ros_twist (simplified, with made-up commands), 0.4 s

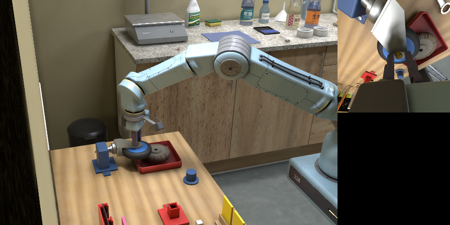R 638 -316 102, 0 0 -100, -60 -80 0, 23. Base. Camera 904 829 795, -28 -85 -45, -95 31 2

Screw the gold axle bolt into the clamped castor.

twist: {linear: {x: -0.024, y: 0.004, z: 0.000}, angular: {x: -0.02, y: 0.01, z: 2.18}}
gripper: {position: 0.023}
cmd_vel: {linear: {x: 0.000, y: 0.000}, angular: {z: 0.000}}
